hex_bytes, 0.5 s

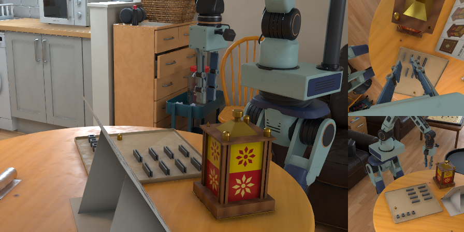R 94 296 1202, 0 100 0, -65 0 -76, 32. Base. Camera 535, 1 29 96, 100 -2 0

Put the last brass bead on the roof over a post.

279799997800800800C4E800800800
